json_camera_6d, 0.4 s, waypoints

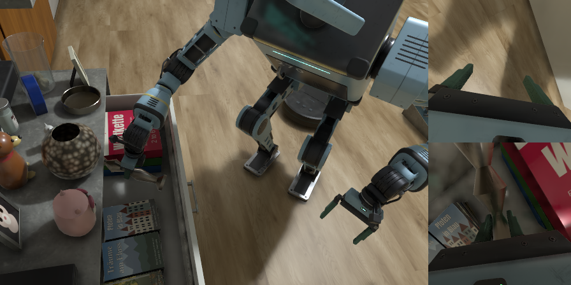R -324 112 1308, -30 64 71, 18 -69 70, 31. L 384 258 1049, -46 72 52, -78 -61 16, 110. Camera 1214, 8 -70 -71
{"right": {"position": [-0.324, 0.112, 1.308], "rotation": [-0.935, -0.343, -0.092, 0.183, -0.687, 0.703], "gripper": 0.031}, "left": {"position": [0.384, 0.258, 1.049], "rotation": [-0.427, 0.331, -0.842, -0.779, -0.607, 0.156], "gripper": 0.110}}

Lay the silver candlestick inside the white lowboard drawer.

{"right": {"position": [-0.327, 0.147, 1.330], "rotation": [-0.990, -0.061, -0.126, -0.043, -0.723, 0.690], "gripper": 0.000}, "left": {"position": [0.384, 0.259, 1.048], "rotation": [-0.426, 0.331, -0.842, -0.778, -0.609, 0.154], "gripper": 0.110}}
